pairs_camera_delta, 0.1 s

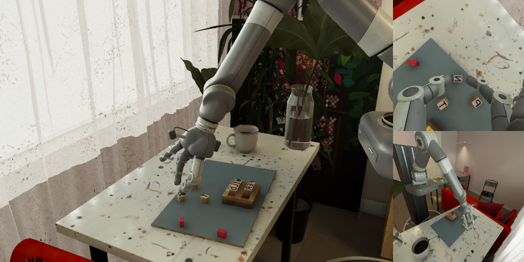R -43 151 1098, -38 89 24, -34 -37 86, 30, tips 0 -27 176, 30 125 157, 0 25 178, -30 124 157. Camera 615, -2 -93 -37

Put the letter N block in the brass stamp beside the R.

position x=+1 y=+0 z=+0 rotation rx=+0.2 ry=-0.2 rz=+0.2 thumb thumb_x=+0 thumb_y=+0 thumb_z=+0 index index_x=+0 index_y=+0 index_z=+0 middle middle_x=+0 middle_y=+1 middle_z=+0 ring ring_x=+0 ring_y=+0 ring_z=+0
